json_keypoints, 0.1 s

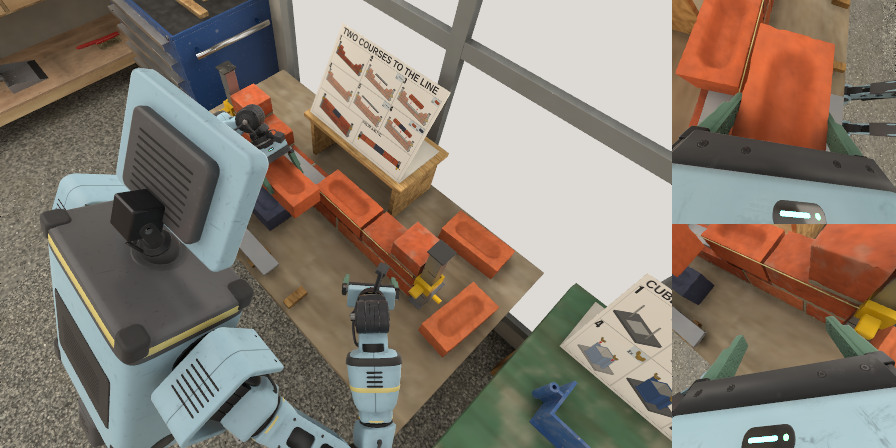R 479 -231 207, 52 48 -71, 68 -73 0, 110. L 522 180 207, -1 -66 -75, -100 1 1, 102. Base. Camera 130 -490 1191, 35 39 -85, 74 -67 0
{"right": {"points": [417.4, -289.4, 291.3, 435.0, -184.0, 206.5, 523.9, -278.8, 206.6]}, "left": {"points": [523.4, 259.5, 296.7, 460.5, 180.4, 207.6, 583.0, 179.6, 206.2]}, "base": [0.0, 0.0, 0.000]}

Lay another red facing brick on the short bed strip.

{"right": {"points": [416.3, -289.8, 291.5, 434.0, -184.3, 206.7, 522.9, -279.1, 206.9]}, "left": {"points": [540.3, 296.0, 315.0, 485.9, 215.6, 225.9, 594.9, 215.7, 225.8]}}
